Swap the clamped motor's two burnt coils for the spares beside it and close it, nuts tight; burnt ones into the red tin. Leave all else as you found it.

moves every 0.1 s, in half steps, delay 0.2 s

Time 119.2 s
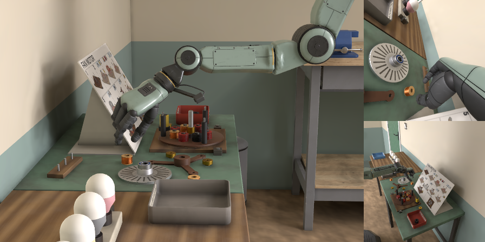C514 R464612639460590519433486427022t519527648i520585650m508552590r487549579e589553659

R500534500
R500544500
R500546500
R502538500
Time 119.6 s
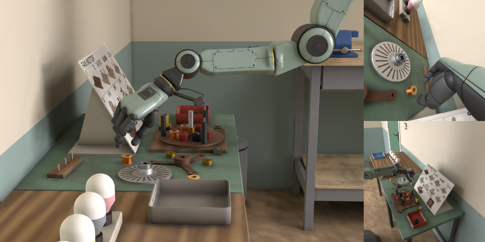C514 R464616639461590519433487427022t519527648i520585650m508552590r487549579e588553659

R502526500
hold
R500502500
hold
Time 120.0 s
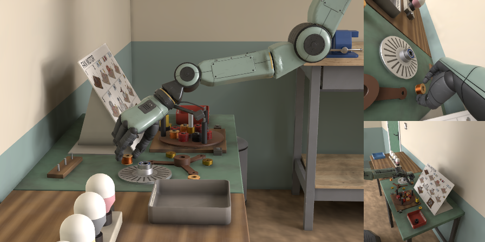C514 R464624639460590519433487427022t519527648i520585650m508552590r487549579e587552659

hold
Rt501501501i500497500
Rt500505500i500494500
hold
Rt500506500i500494500
Ri501494500
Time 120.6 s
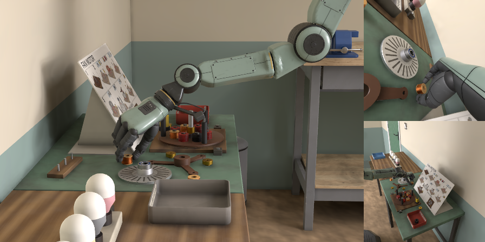C514 R464625639460590519433486427019t519529649i520583650m508552590r487549579e586552659

R500500500t500499500i500498500
Rt501505498i501494498m500500499r500500499
Rt502511497i502489496m500499496r500500496
Rt502516496i502485495
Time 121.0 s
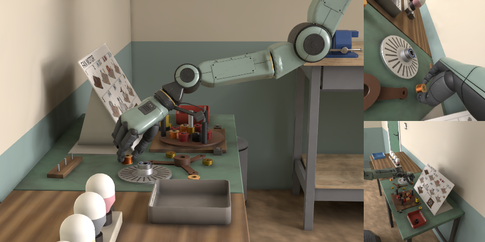C514 R464625639460590519433486427014t519532649i520578651m508552590r487549579e586552659

Ri502486496m500500496r500500496
R500498500m500500496r500500497
R500488500m500500496r500500497
R500474500m500500496r500501497
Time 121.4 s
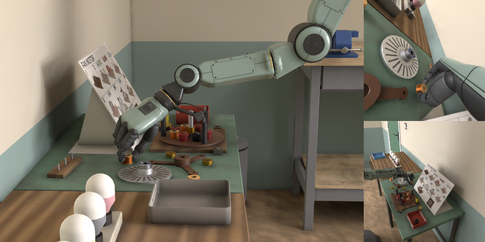C514 R464625639460590519433486427012t519533648i521576649m508552586r487549575e586552659

R500452500
R502432502m500500496r500501497
R508412507
R516404515500502500500m500501497r500501497
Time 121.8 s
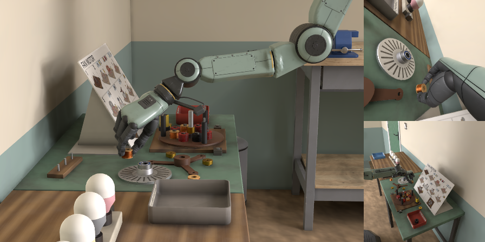C514 R464619639460590519433486427012t519533648i521576650m509552581r487550571e588553659

R537420537500506500500
R560446559500508498500
R577474571500508498500m500501498r500501499
R585492580500510500500
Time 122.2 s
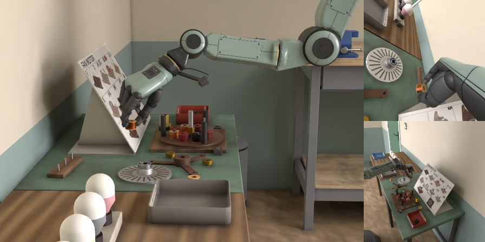C514 R469600643460590520432486428012t519533648i521577650m509553577r487551568e595555660

R588500585500512500500
R591502587500512500500
R591502587502512498500
R591502587502510498500
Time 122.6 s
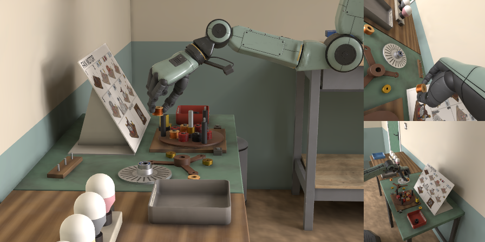C514 R487596660462590522427485433013t519533648i521577650m509554575r487552567e613560663

R588502585502510500500
R585504582502512500500
R570504567502510498500
R552506550502506498500
